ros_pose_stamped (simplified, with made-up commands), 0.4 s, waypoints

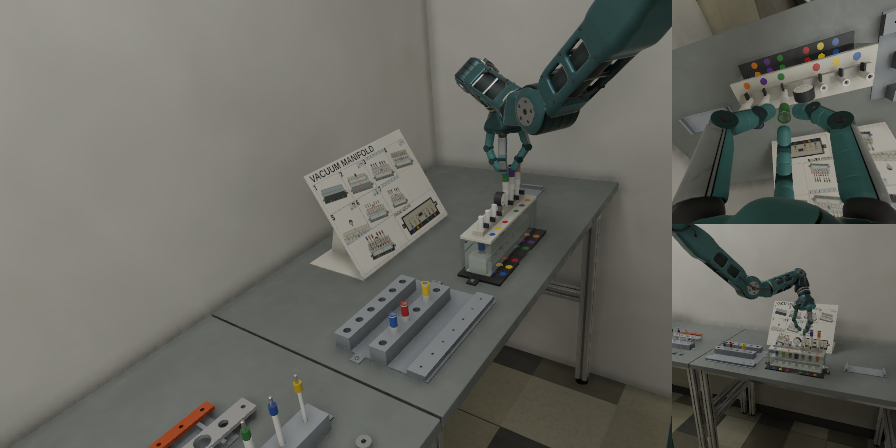R 565 -131 222, 0 -1 -100, 29 96 -1, 24, tips 0 -20 153, 18 10 153, -18 10 153. Base. Camera -405 653 674, 86 -29 -41, -38 -91 -15
pose: {position: {x: 0.5645, y: -0.1307, z: 0.2222}, orientation: {x: -0.149, y: -0.989, z: 0.005, w: 0.002}}
gripper: {position: 0.0241}
thumb: {thumb_x: 0.0000, thumb_y: -0.0205, thumb_z: 0.1526}
index: {index_x: 0.0176, index_y: 0.0101, index_z: 0.1527}
middle: {middle_x: -0.0176, middle_y: 0.0101, middle_z: 0.1525}
base: {forward: 0.0000, left: 0.0000, turn_left: 0.000}

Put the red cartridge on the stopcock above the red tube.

pose: {position: {x: 0.5435, y: -0.0852, z: 0.2460}, orientation: {x: -0.071, y: -0.997, z: 0.004, w: 0.002}}
gripper: {position: 0.0271}
thumb: {thumb_x: 0.0000, thumb_y: -0.0217, thumb_z: 0.1526}
index: {index_x: 0.0189, index_y: 0.0107, index_z: 0.1527}
middle: {middle_x: -0.0188, middle_y: 0.0107, middle_z: 0.1525}
base: {forward: -0.0002, left: 0.0000, turn_left: 0.000}
